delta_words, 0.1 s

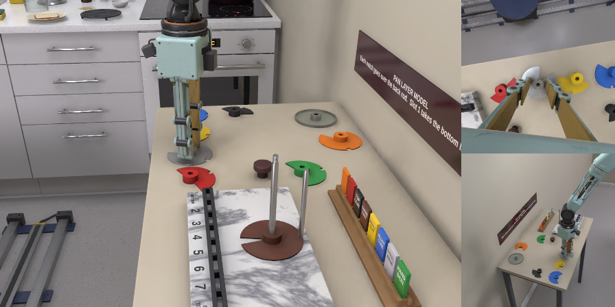R -90 467 929, 0 100 0, 21 0 98, 46. Base. Camera 1377, 0 47 88, 100 0 0

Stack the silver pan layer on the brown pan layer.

R right 0 tipaway 0 close 28 B500500500
